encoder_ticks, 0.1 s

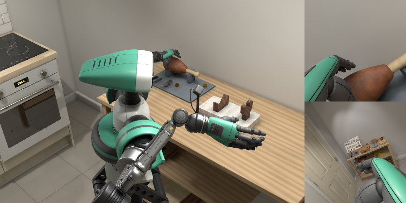R joints 89 123 -33 138 82 -66 119, 347 -399 534, 88 28 -38, 34 -94 8, 96, tips 15 -12 123, 21 106 124, 4 106 125, -13 107 122, -28 104 102. L joints -29 69 37 60 97 -17 -25, 395 826 115, 42 28 -86, -72 -48 -50, 96, tips 15 12 123, 21 -102 125, 4 -106 126, -12 -107 121, -28 -104 102. Torso joints 304. Base. Camera -97 -1328 1325, 13 82 -56, 98 -19 -6
3058,3446,1676,3615,2978,1302,3404,96,15,-12,123,21,106,124,4,106,125,-13,107,122,-28,104,102,1717,2836,2464,2732,3152,1853,1765,96,15,12,123,21,-102,125,4,-106,126,-12,-107,121,-28,-104,102,304,0,0,2048

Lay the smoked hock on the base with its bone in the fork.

3059,3447,1675,3615,2978,1302,3404,96,15,-12,123,21,106,124,4,106,125,-13,107,122,-28,104,102,1908,2827,2308,2634,3229,1851,1636,96,15,12,123,21,-106,124,4,-106,126,-12,-107,122,-28,-105,102,304,0,0,2048
